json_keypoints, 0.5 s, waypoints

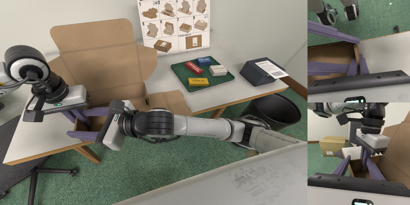R 390 142 888, 44 84 -32, 89 -46 -1, 66. L 431 158 822, 3 -2 -100, 4 100 -2, 9. Base. Head -16 52. Camera 138 -23 1239, 60 -17 -79, -27 -96 0
{"right": {"points": [337.9, 41.3, 926.7, 352.4, 162.0, 888.8, 428.2, 122.3, 887.8]}, "left": {"points": [427.2, 160.0, 942.2, 431.0, 172.1, 822.0, 430.0, 143.5, 822.5]}, "base": [0.0, 0.0, 0.000], "head": [-0.278, 0.906]}

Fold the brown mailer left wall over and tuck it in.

{"right": {"points": [340.3, 48.2, 912.6, 354.1, 165.5, 867.7, 425.1, 130.5, 867.8]}, "left": {"points": [429.3, 155.9, 926.0, 430.1, 169.4, 806.0, 429.2, 142.5, 806.0]}}
